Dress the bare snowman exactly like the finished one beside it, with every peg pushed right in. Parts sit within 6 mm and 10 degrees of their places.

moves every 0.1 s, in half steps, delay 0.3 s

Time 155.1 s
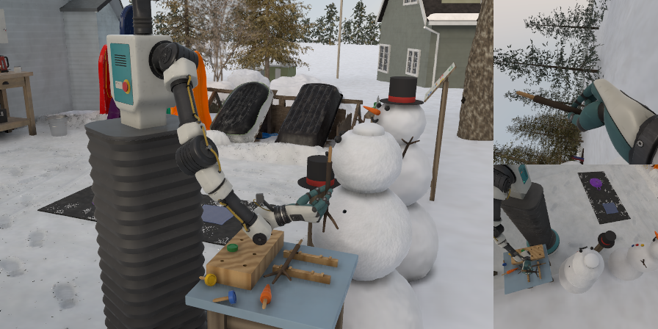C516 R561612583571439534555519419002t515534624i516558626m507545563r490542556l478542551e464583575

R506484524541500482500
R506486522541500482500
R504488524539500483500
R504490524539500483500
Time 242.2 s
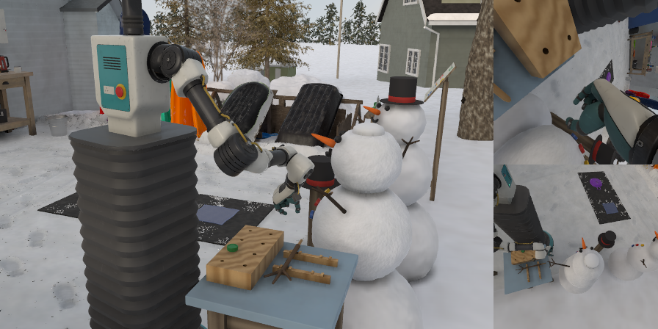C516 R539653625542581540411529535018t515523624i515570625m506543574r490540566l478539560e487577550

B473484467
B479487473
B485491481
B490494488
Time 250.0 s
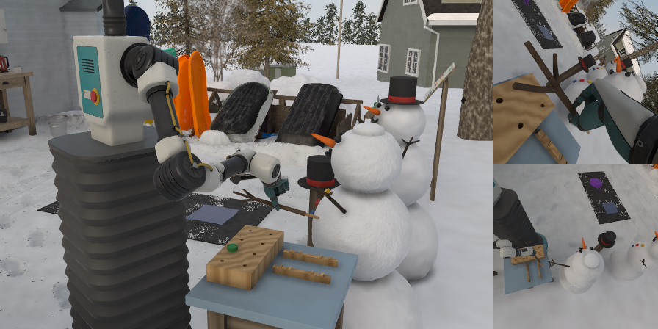C516 R524632605527595517505481598003t515533624i516557625m506545563r490542556l478542551e460578515

B529524494
B533528493
B537530492
B540533491
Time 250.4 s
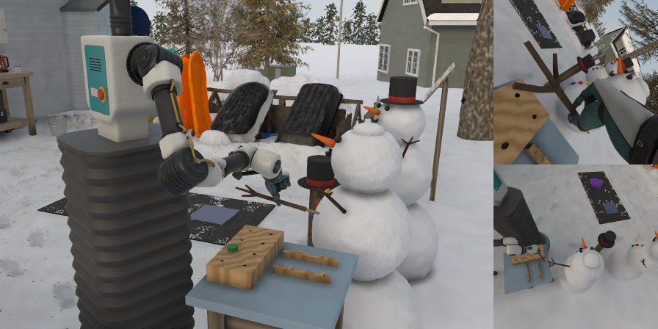C516 R527632617527595517507481598003t515533624i516557625m506545563r490542556l478542551e461578528

B544536491
B547539491
B549541490
B551543489
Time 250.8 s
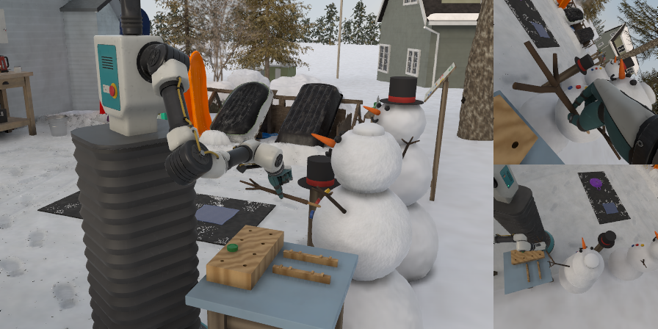C516 R530632635528595516509481598003t515533624i516557625m506545563r490542556l478542551e462578548

B553544488
B555545488
B556546488
B557547488
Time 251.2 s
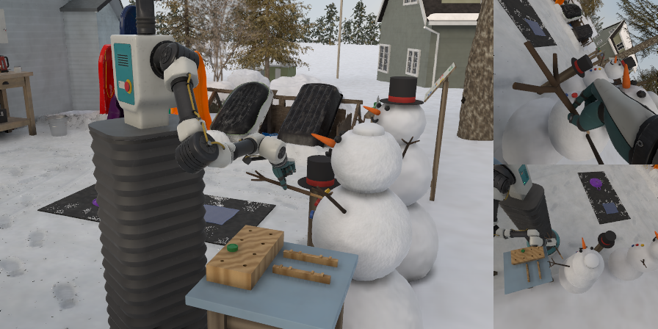C516 R536632659528595515513481597003t515533624i516557625m506545563r490542556l478542551e465577574

B558547488
B556546489
B557547488
B556547488
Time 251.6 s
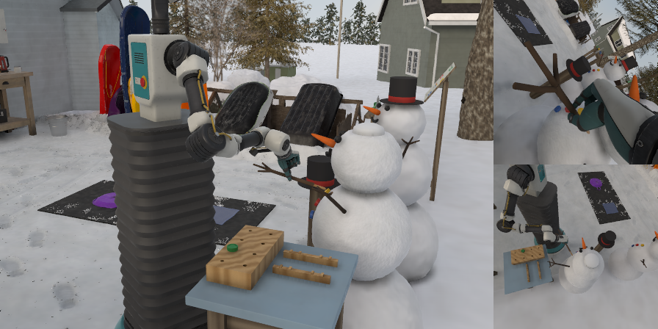C516 R544632689529595514516481597003t515533624i516557625m506545563r490542556l478542551e469577603

B555545488
B553543489
B550541490
B548540490
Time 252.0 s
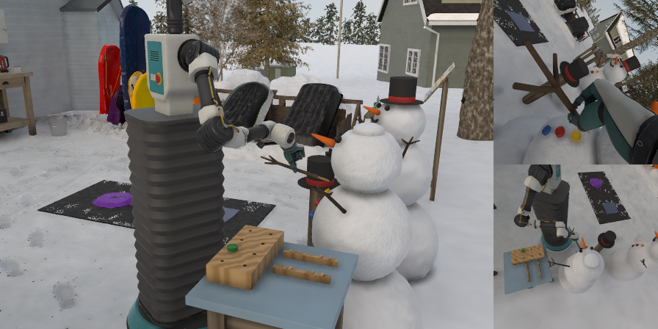C516 R552632715529595513520481596003t515533624i516557625m506545563r490542556l478542551e474577631

B545538490
B543535491
B539533492
B536530492
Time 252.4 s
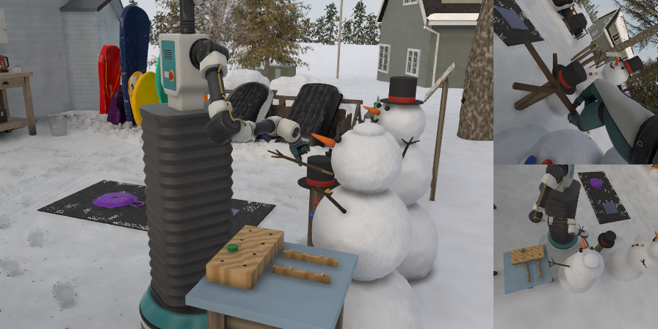C516 R560632736529595512523481596003t515533624i516557625m506545563r490542556l478542551e480577656

B532526493
B528523494
B523520495
B519516496
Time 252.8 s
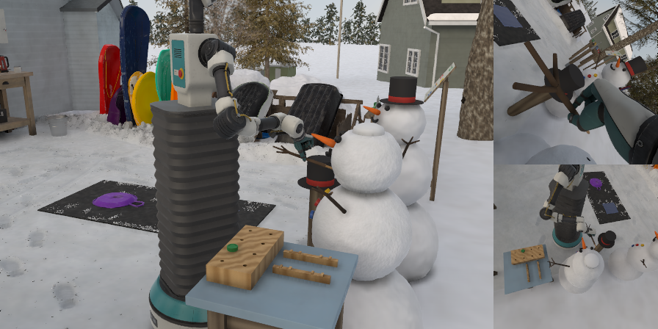C516 R566632752530595511525481595003t515533624i516557625m506545563r490542556l478542551e484577674

B515512497
B510508498
B505504499
hold
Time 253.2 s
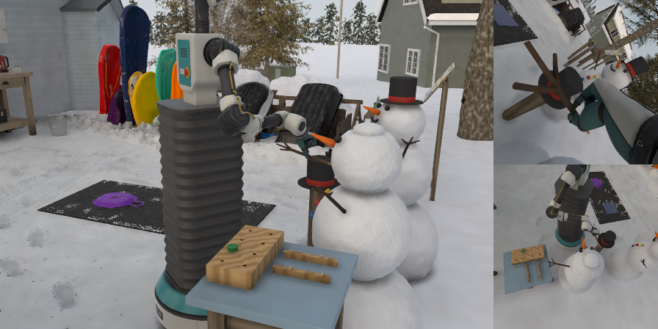C516 R569632760530595511526481595003t515533624i516557625m506545563r490542556l478542551e487577684

hold
R506492501502510502500
R517490507505520506500
R531488509505532508500
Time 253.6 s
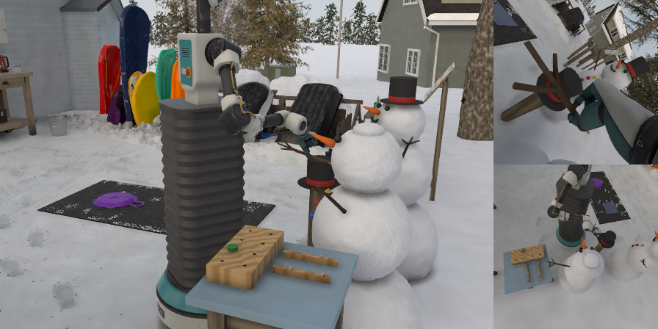C516 R570632760530595511526481595003t515533624i516557625m506545563r490542556l478542551e487577686

R541490507505536510500
R550492502507540509500
R556494497507540509500
R562496495507542509500
